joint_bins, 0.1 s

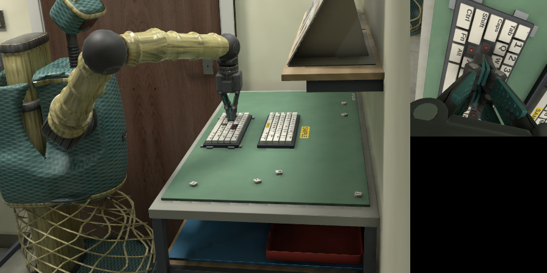R joints 141 42 55 115 -55 -76 -28, 623 -145 47, 1 5 -100, 100 -8 1, 0. Torso joints 359. Base. Camera 804 -1936 600, -14 93 -33, 99 13 -7

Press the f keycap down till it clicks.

129 129 129 126 130 126 129 55 128 128 128 128
